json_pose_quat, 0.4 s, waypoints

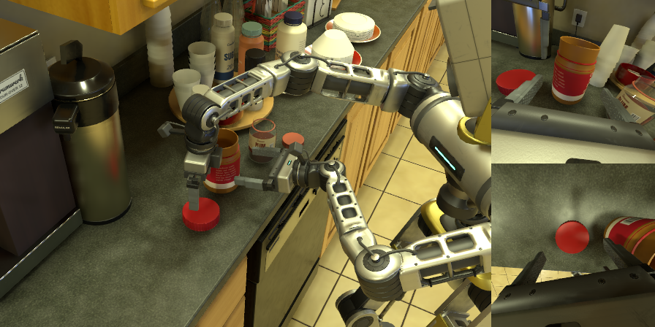R 589 -186 101, 2 -4 -100, -44 -90 3, 110. L 454 -252 80, 78 -60 -17, -61 -79 0, 110. Camera 773 701 934, -24 -73 -64, -96 28 3
{"right": {"position": [0.589, -0.186, 0.101], "rotation": [0.018, 0.974, -0.224, 0.015], "gripper": 0.110}, "left": {"position": [0.454, -0.252, 0.080], "rotation": [0.208, 0.726, -0.245, 0.608], "gripper": 0.110}}

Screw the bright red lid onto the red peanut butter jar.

{"right": {"position": [0.588, -0.185, 0.015], "rotation": [-0.001, 0.987, -0.162, -0.001]}}
